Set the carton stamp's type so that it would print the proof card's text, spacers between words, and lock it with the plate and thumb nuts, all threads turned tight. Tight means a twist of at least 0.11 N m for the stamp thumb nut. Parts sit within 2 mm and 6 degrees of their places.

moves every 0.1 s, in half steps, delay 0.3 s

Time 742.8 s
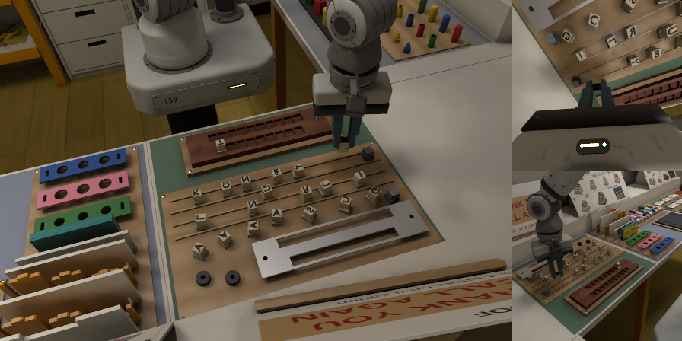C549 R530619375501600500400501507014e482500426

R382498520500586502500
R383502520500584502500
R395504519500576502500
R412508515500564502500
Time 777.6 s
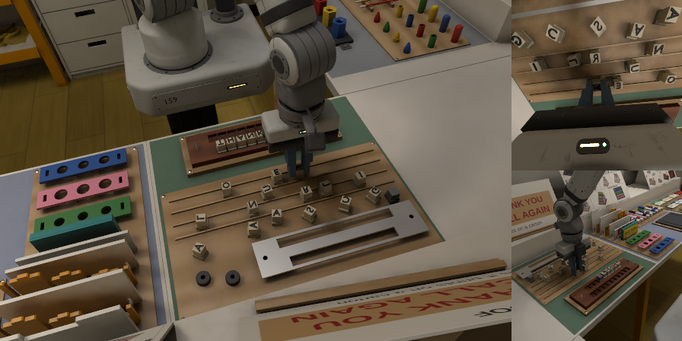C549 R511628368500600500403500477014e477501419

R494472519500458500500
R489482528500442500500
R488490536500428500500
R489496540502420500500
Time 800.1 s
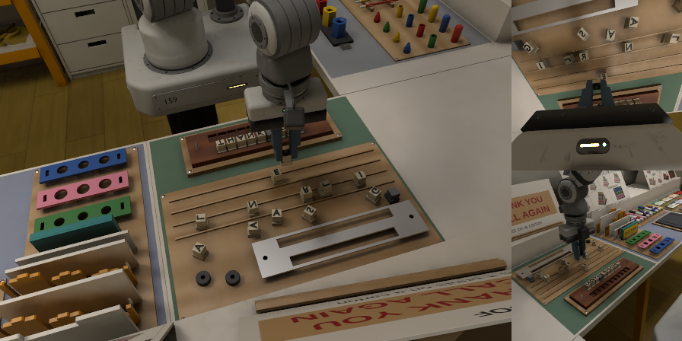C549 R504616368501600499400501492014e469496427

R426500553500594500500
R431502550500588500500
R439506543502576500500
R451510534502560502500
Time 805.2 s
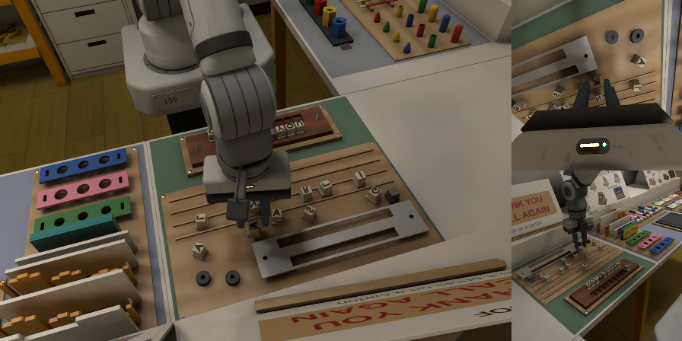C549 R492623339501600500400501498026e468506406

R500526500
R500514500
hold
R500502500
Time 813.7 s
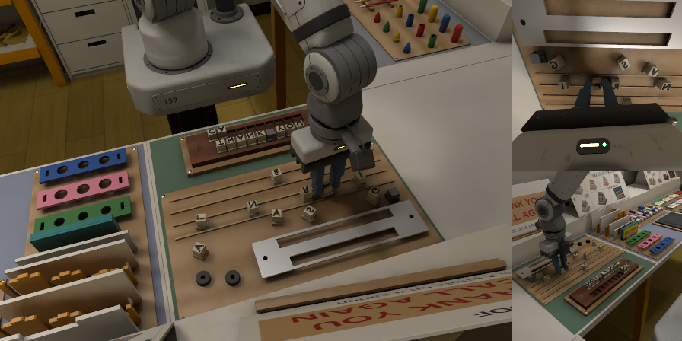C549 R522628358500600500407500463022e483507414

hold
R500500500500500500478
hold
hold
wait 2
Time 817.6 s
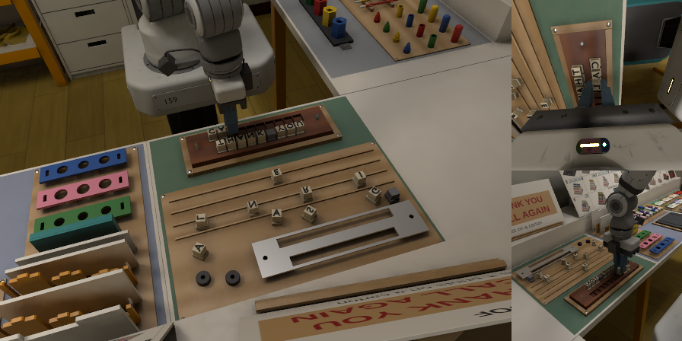C549 R482625393501600500474500597014e458490440

hold
R500502500
hold
hold
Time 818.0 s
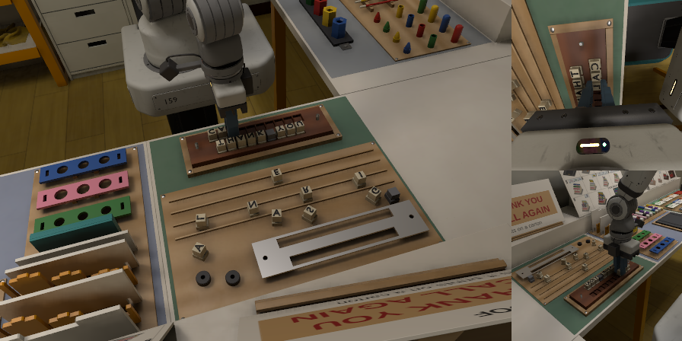C549 R482627393501600500474500597014e459490438

R500500500
hold
hold
hold
R500500500500500500512
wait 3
R500494500
R500478500
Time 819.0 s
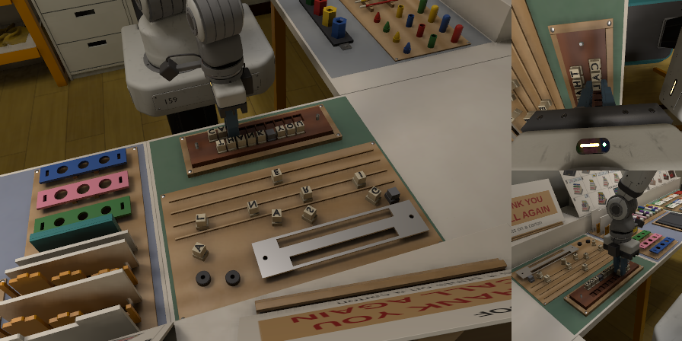C549 R482627393501600500474500597020e459490438

R499466496500496500500
R496468483500484500500
R491478459500470500500
R486488435500452500500
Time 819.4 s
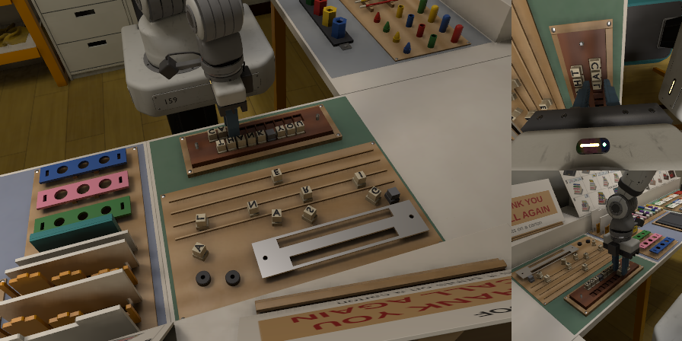C549 R482625393501600500474500597026e458490440

R482494416500434500500
R480496399500420500500
R478500390500414502500
R476502388500410502500
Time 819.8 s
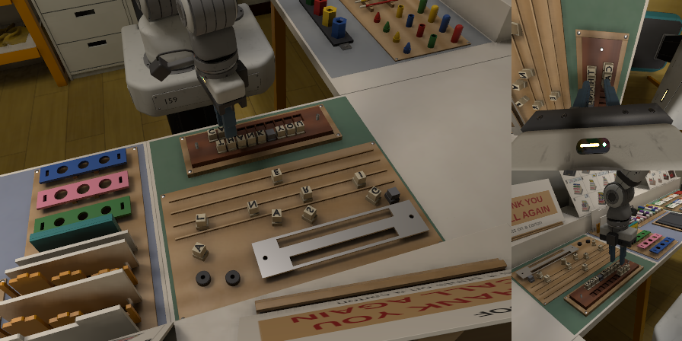C549 R480619385501600500454501589026e457490440

R478506392498414500500
R481510405498424500500
R484514425498438502500
R490518446500454502500
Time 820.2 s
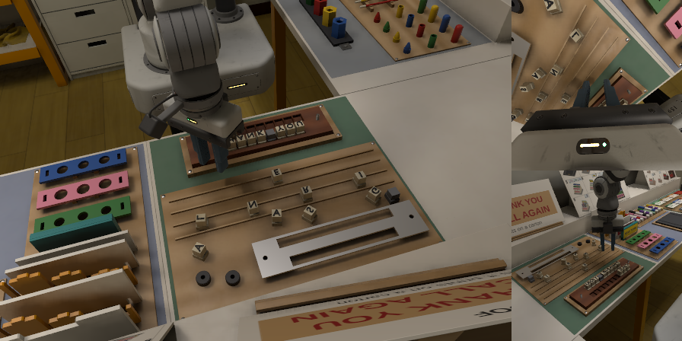C549 R475619360501600500407500538026e458496421

R492518465500472500500
R495512485498488500500
hold
hold
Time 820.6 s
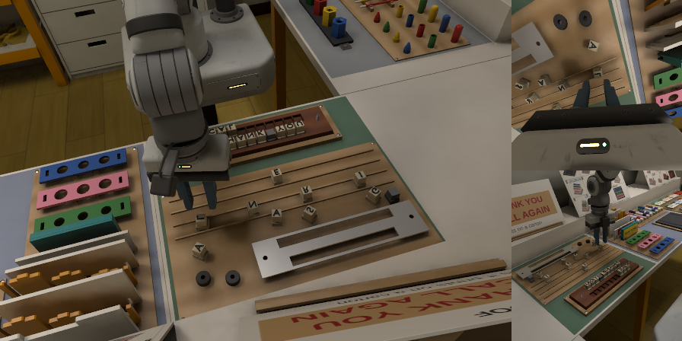C549 R472622346500600500400500500026e458501412

R502500500500500500500
hold
hold
R500514502
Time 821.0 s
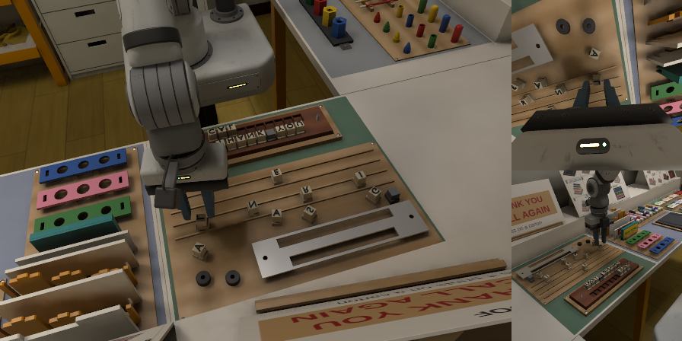C549 R471623344501600500400501495026e458502410

R500528502
R500526500
R500514500
hold
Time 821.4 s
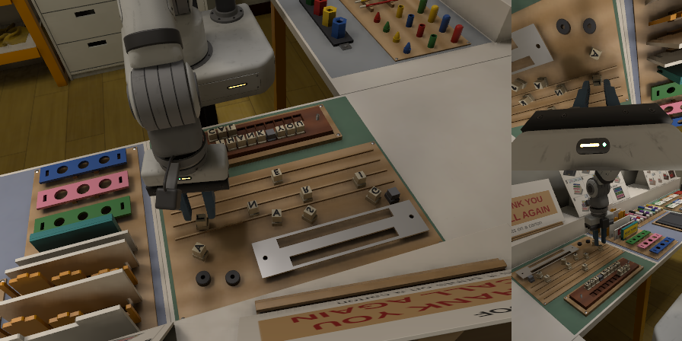C549 R471625344501600500400501495026e458502409

hold
hold
R500500500500500500474
hold
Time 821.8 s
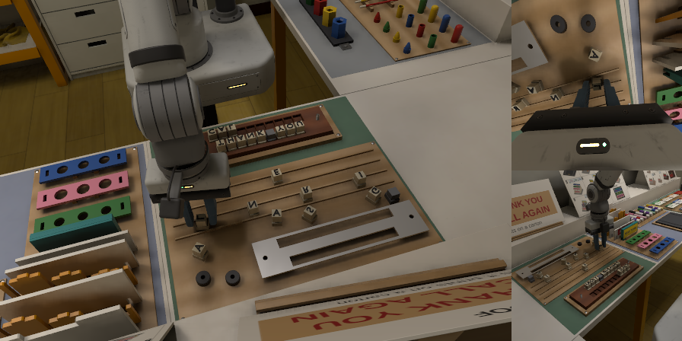C549 R471628344501600500400501495026e459504407

hold
hold
hold
hold
R500486500
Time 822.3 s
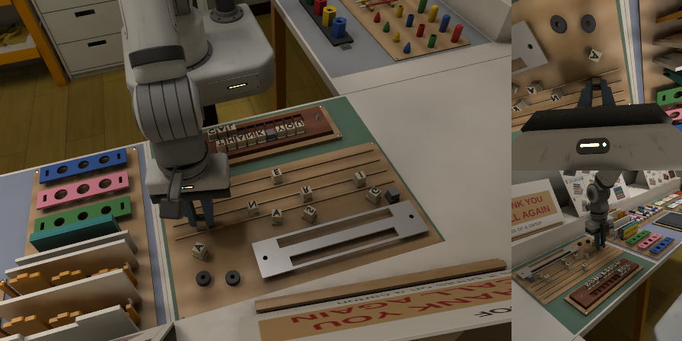C549 R471629344500600500400500495014e459504407

R500464500
R502452509500506500500
R507454524500518500500
R512466546500534500500
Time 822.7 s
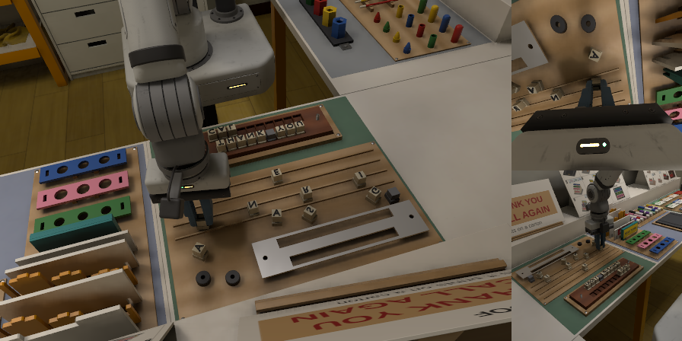C549 R471628344501600500400500495014e459504408

R519476568500554500500
R526486590500570500500
R531494606502580500500
R534498612502586498500
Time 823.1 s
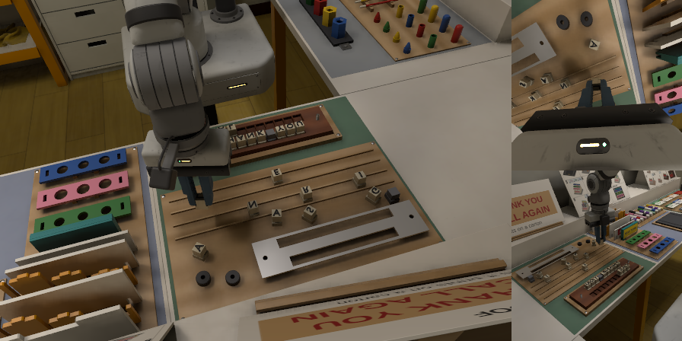C549 R473619349500600499400501508014e458498416

R533500614500588498500
R530502610500584498500
R527504597500574498500
R522508575502560498500
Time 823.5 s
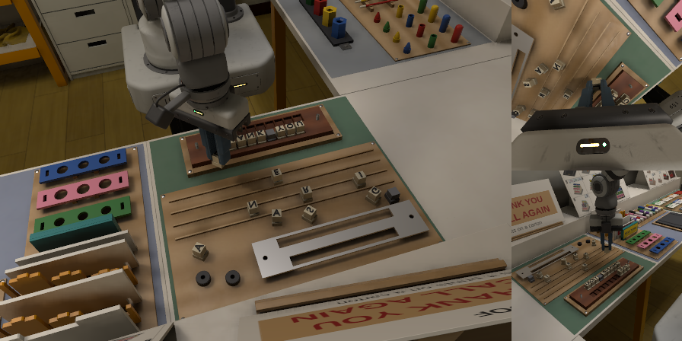C549 R479617370500600500420500561014e458492431

R517512553502542500500
R509514531502524500500
R503512513500510500500
R502510502
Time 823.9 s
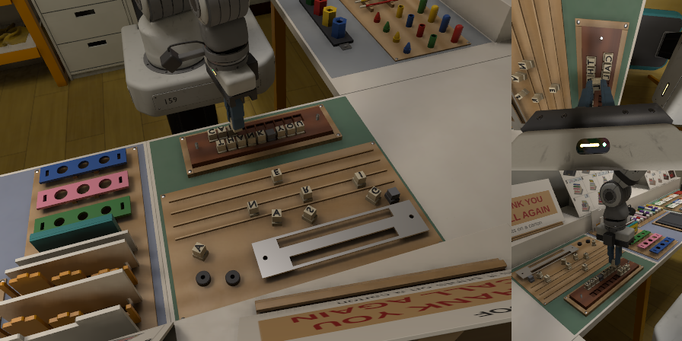C549 R485618390501600499463501593014e457489444

R500506500
hold
R500500500
hold
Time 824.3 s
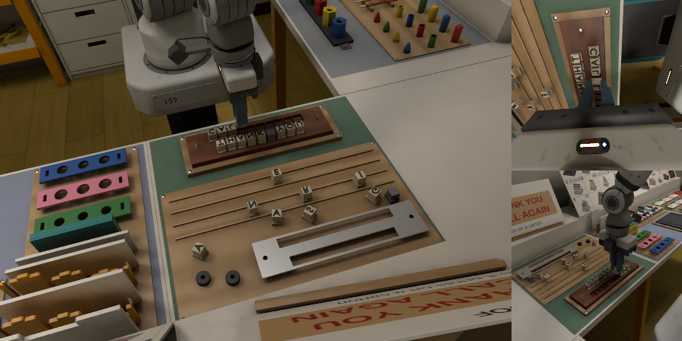C549 R486621395500600499474501597014e458489444

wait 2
R500508498
R500516498
R500516500
R498512502
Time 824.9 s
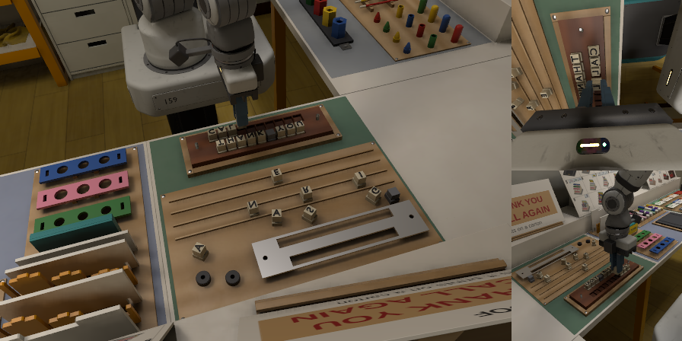C549 R486621394500600499474501597014e459489443

R500512500
R500512498
R500510500
R500510500
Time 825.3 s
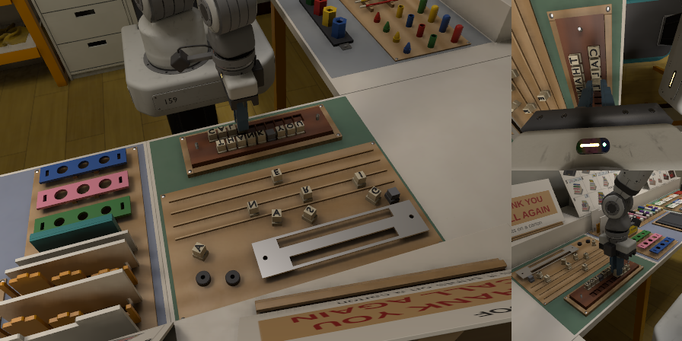C549 R486624394500600500474500597014e460490441

hold
R500502500
hold
hold
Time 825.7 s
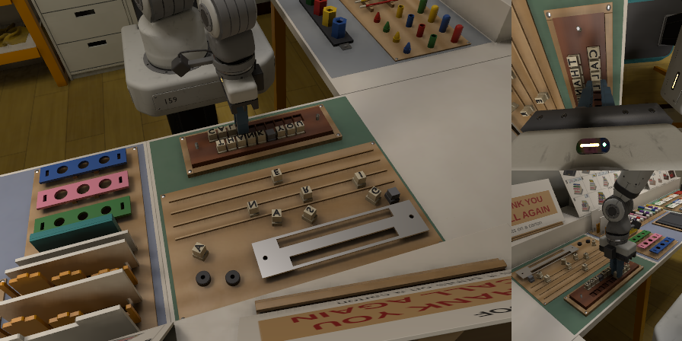C549 R486626394500600500474501597014e461491439

R500500500500500500512
hold
hold
hold
hold
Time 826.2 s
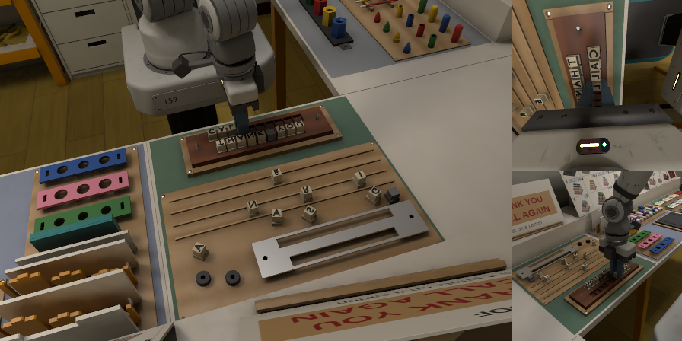C549 R486627394500600499474501597014e461491438

hold
R500490500
R500474500
R507464495
R519468488
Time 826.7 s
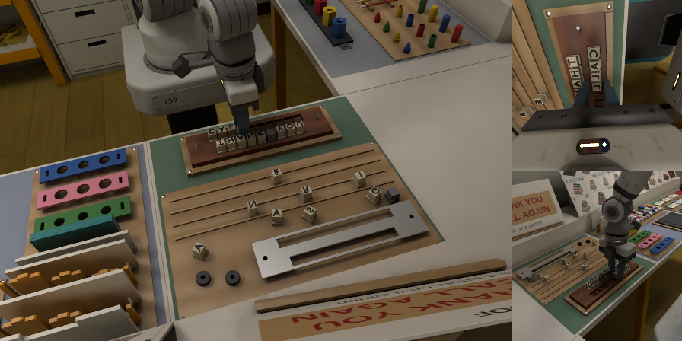C549 R486627394500600499474501597026e461491438

R538480476
R558488462
R575494451500498500500
R587496444
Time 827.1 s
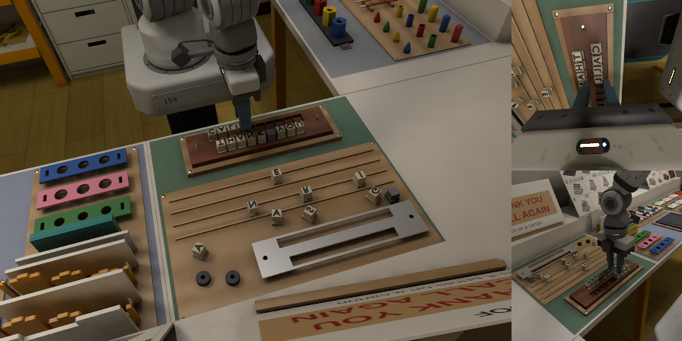C549 R489620392500600499474501597026e460490442

R593500441500498498500
R596502438500496498500
R596500438
R596500440
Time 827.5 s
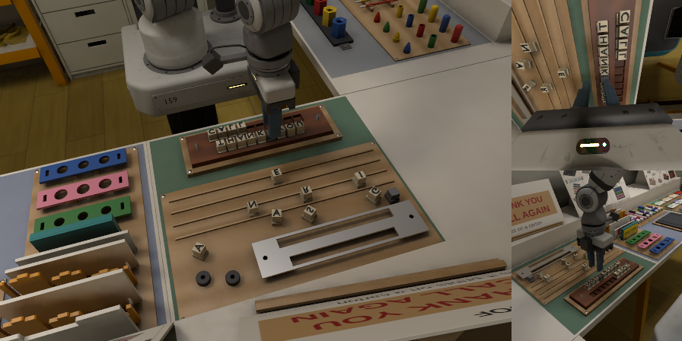C549 R503619383500600500473500596026e467492435

R596502440500498500500
R596502440
R591504443500498498500
R579508450498498498500
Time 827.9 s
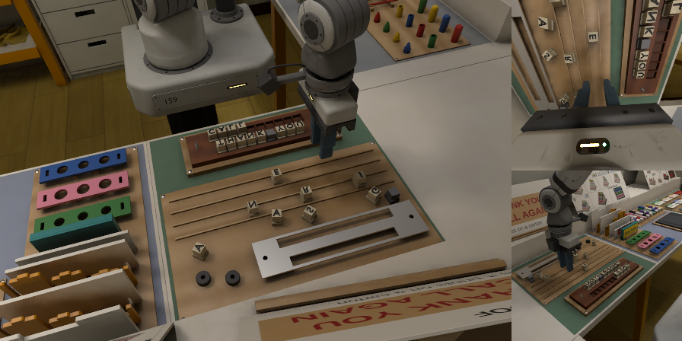C549 R526619368500600500471500596026e482502421

R562512461
R543514473
R524514483
R510510492
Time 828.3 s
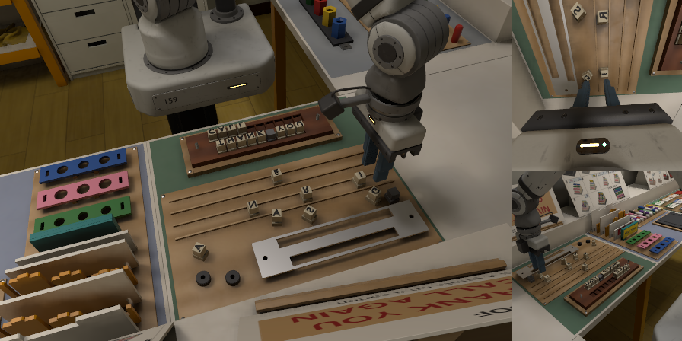C549 R542619358500600501470500595026e491510415

R502508498
hold
hold
R500500500
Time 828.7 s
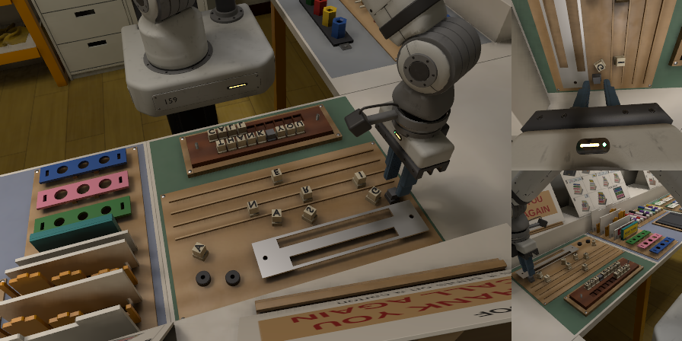C549 R549622353501600500470500595026e496516411

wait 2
R500512500
R500524500
R500524500
R500512500
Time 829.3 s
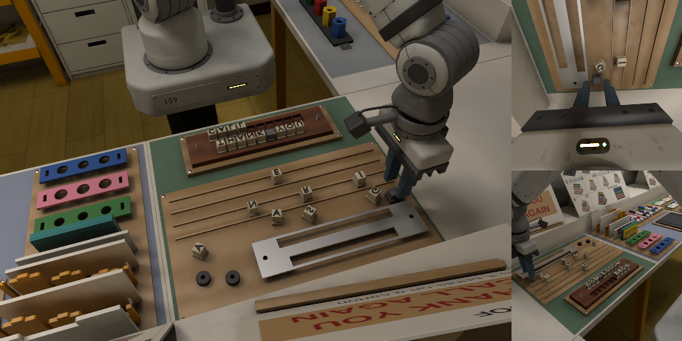C549 R549623353501600500470500595026e496516411

R500504502
hold
hold
hold
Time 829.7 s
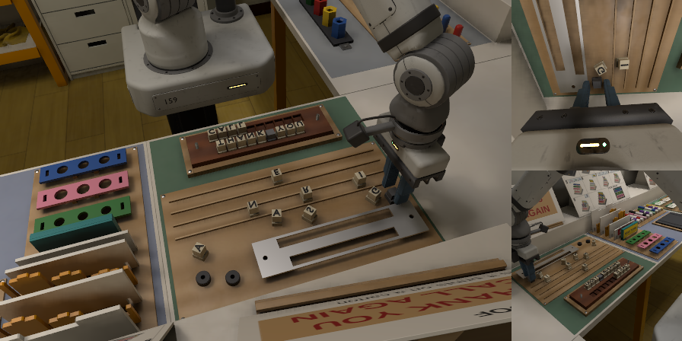C549 R549627353501600500470500595026e497517410

R500500500500500500474
hold
hold
hold
hold
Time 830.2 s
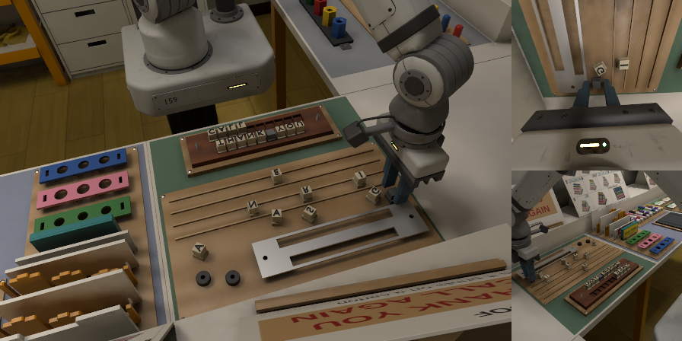C549 R549627353501600500470500595019e497517410

hold
R500486500
R500464500
R490452506
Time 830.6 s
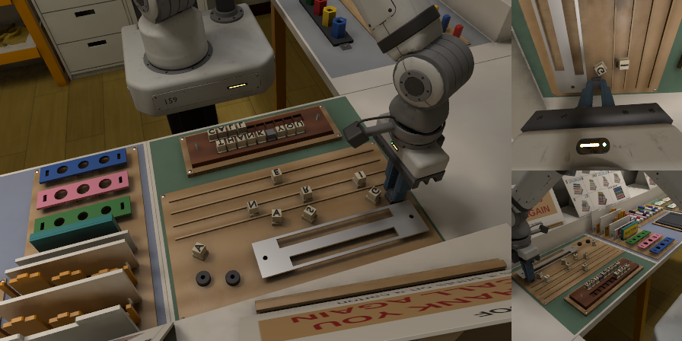C549 R549627353501600500470500595014e497517410

R478454515
R458466529
R436478545502502500500
R415486558
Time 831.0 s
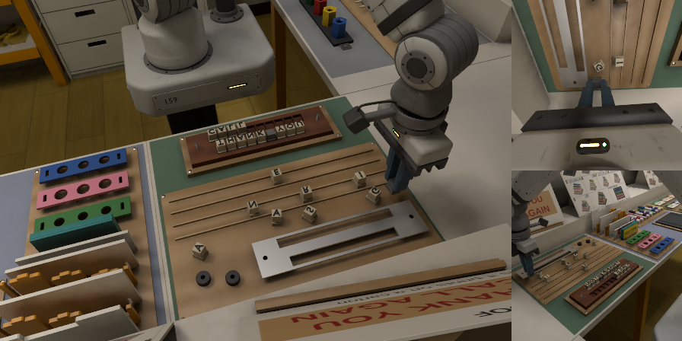C549 R548620354501600500470501595014e495514412

R402492570500502500500
R395496574500502502500
R392498576
R392498576502502502500
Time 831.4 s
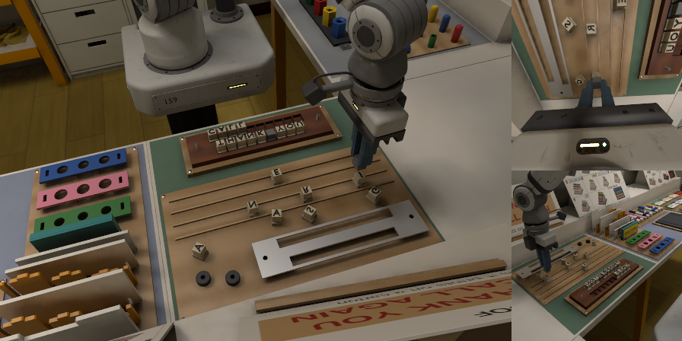C549 R533616365501600500471500596014e486505420

R392500576502504500500
R400502571
R411506564
R431508550500502502500
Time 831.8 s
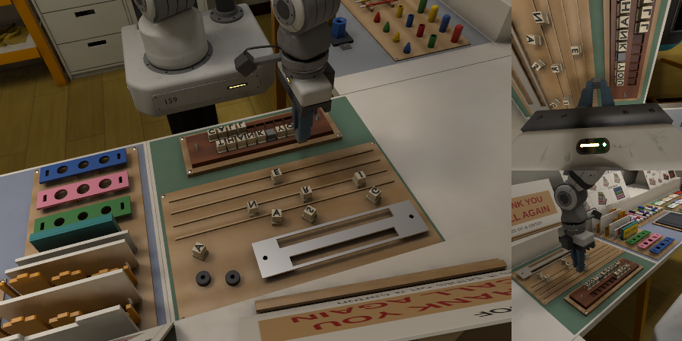C549 R508616383501600500473500596014e468492436

R451510534
R473512520
R488512508
R498510502
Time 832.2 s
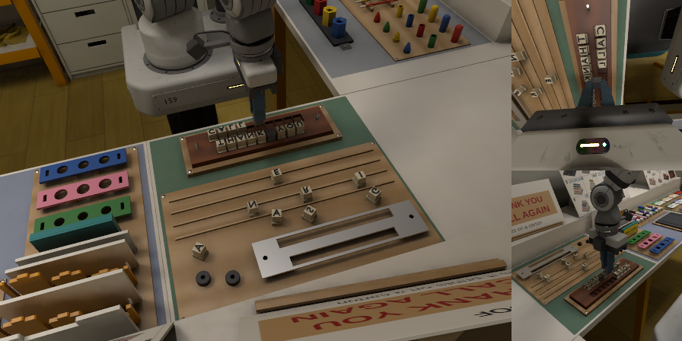C549 R493618394501600500474501597014e460489444

R500506498
hold
R500500500
hold
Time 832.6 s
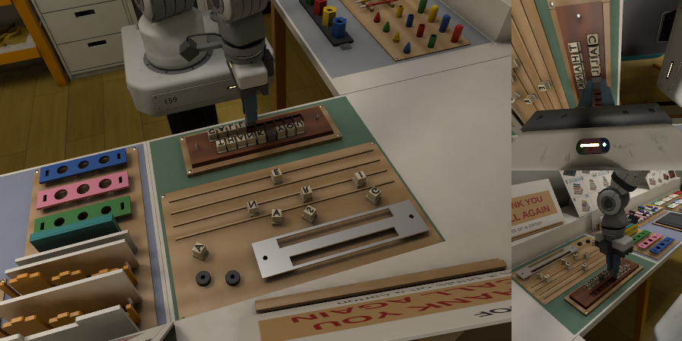C549 R491620396500600500474500597014e459489444

hold
R502508500
R502516500
R500518500
R500514500
R500510500
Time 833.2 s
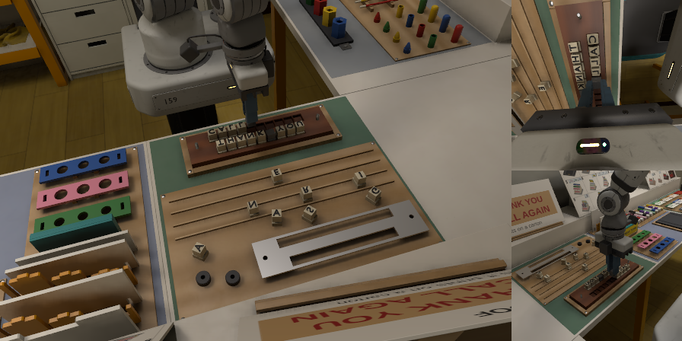C549 R491621396501600500474500597014e460489443

R500510500
R500510500
R500510500
R500508500
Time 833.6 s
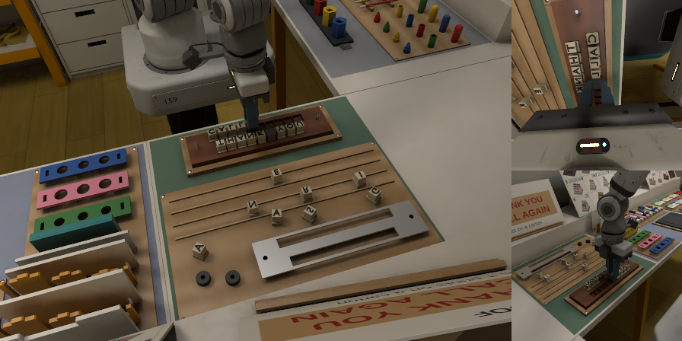C549 R491624396501600500474500597014e462490441

hold
hold
R500500500
hold
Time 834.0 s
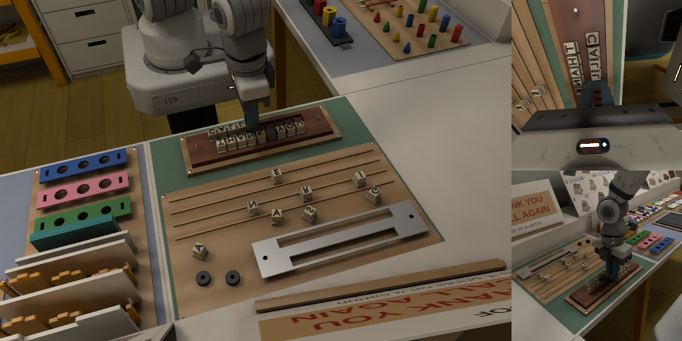C549 R491626396501600500474500597014e463491439

hold
hold
R500500500500500500512
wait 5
R500494500
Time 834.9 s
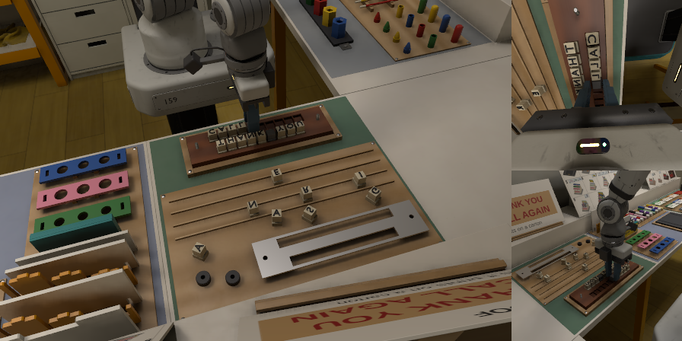C549 R491626396501600500474500597026e463491439

R500480500
R497472495500498500500
R492472480500492500500
R489478457500484500500
R481486432500476500500
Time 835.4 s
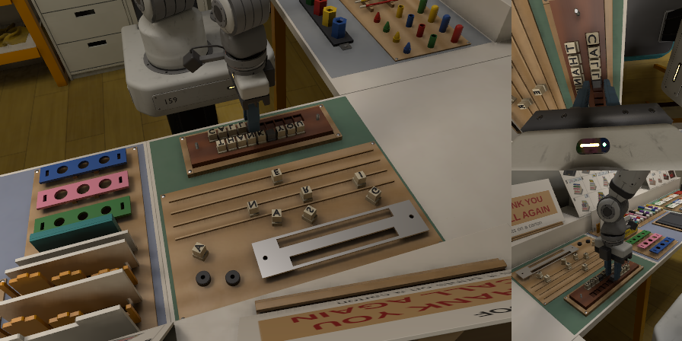C549 R491623395501600500474500597026e461490442

R473494410500468500500
R469498392500460500500
R467500384500456502500
R466500381500456502500
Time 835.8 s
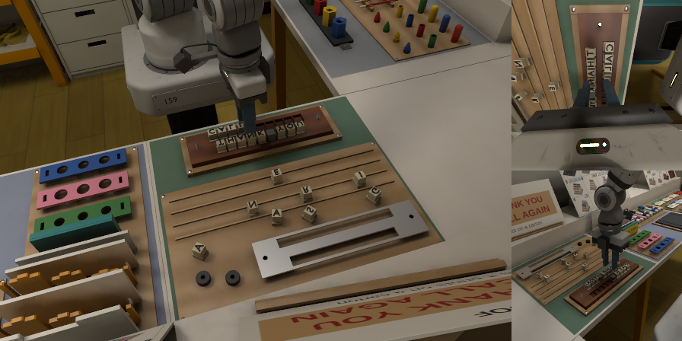C549 R488619385501600500461500592026e460491437

R466500379500456500500
R466502379498454500500
R467506386498456502500
R470510399498462502500
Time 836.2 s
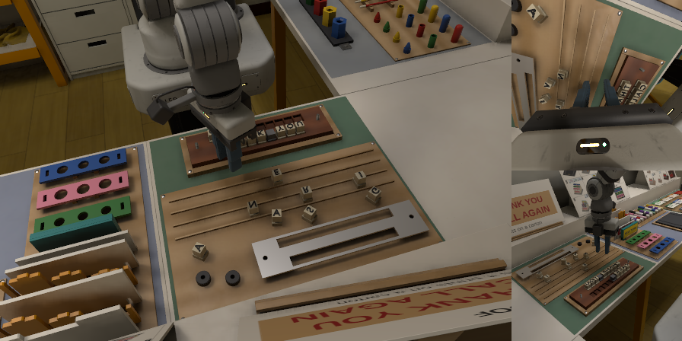C549 R482619363501600500437500578026e460495425

R476514417500470500500
R483518441500478500500
R490518463498486502500
R495512485
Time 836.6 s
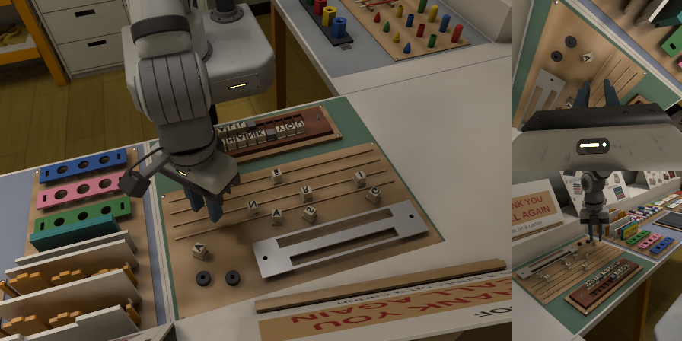C549 R474620339501600500416500554026e459503409

hold
R500500500
hold
hold
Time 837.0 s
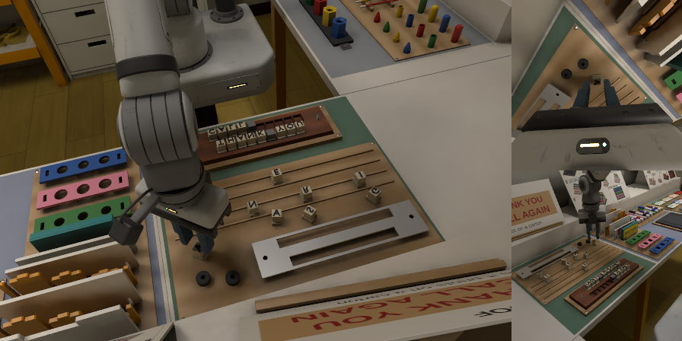C549 R472623330500600500410500544026e459508402

hold
R500516500
R500528500
R500526500
R500514500
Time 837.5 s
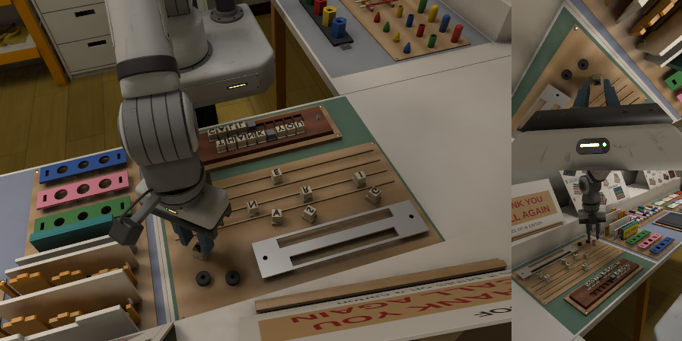C549 R472623330500600500410500545026e459508402

hold
R500502500
hold
hold
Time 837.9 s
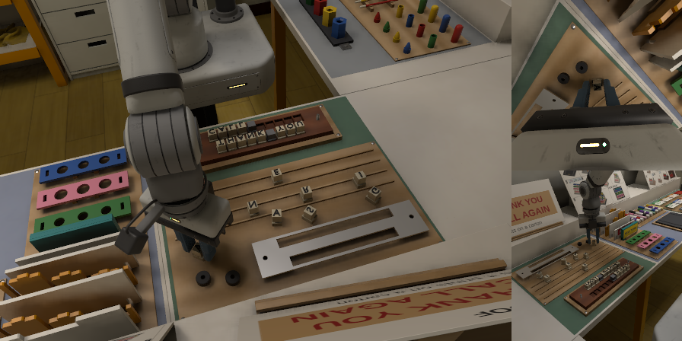C549 R472628330500600500411500545026e459510399

R500498500500500500474
hold
hold
hold
hold
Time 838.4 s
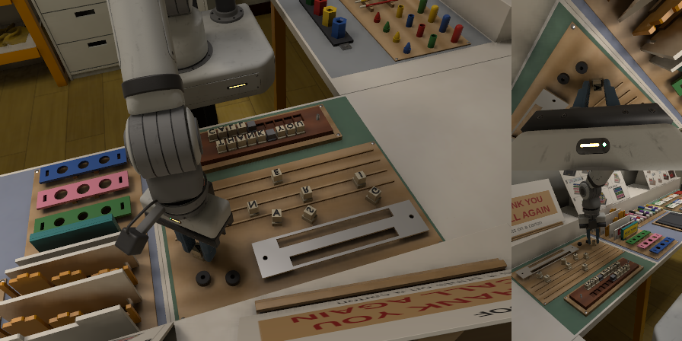C549 R472628330500600500411500545022e459510399

hold
R500496500
R500476500
R500456502
R503452513500490500500
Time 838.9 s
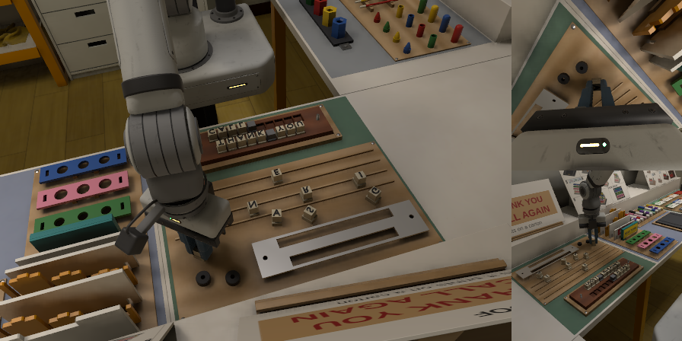C549 R472628330500600500411500545014e459510399

R508462527500476500500
R516472545502456500500
R521482562502440498500
R526490576500426498500
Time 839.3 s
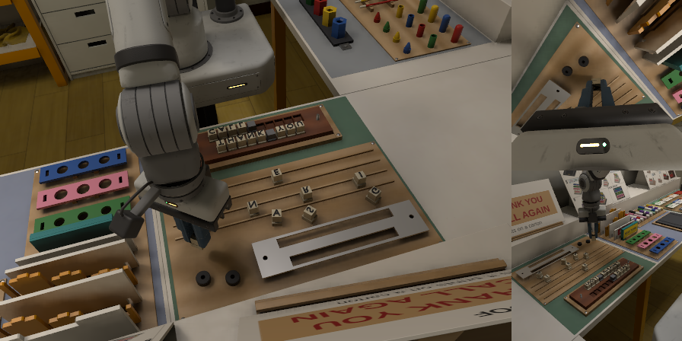C549 R472619333500600499407500537014e459505405

R528496584500418500500
R531498587500414500500
R531498587500412500500
R529498589502412500500
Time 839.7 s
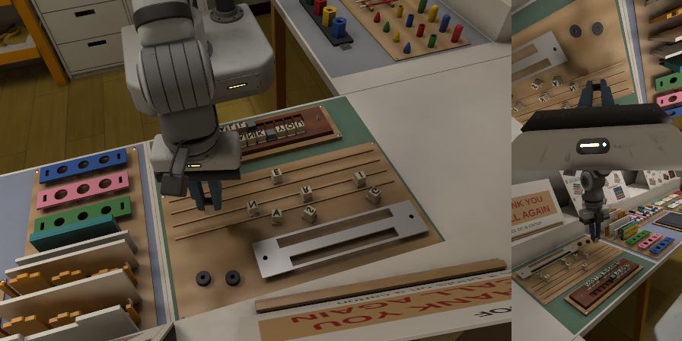C549 R477617346501600500400501494014e459500413

R531498589502414500500
R531500587500414500500
R529500587500414498500
R529500589502412498500
